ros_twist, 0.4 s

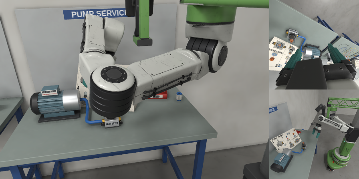R 507 371 1207, 22 35 -91, -65 75 13, 94. Base. Camera -266 331 1508, 90 -14 -42, -16 -99 -3

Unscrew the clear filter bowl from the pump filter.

twist: {linear: {x: 0.167, y: -0.016, z: -0.173}, angular: {x: -0.09, y: -0.01, z: -0.14}}
gripper: {position: 0.094}
cmd_vel: {linear: {x: 0.000, y: 0.000}, angular: {z: 0.000}}
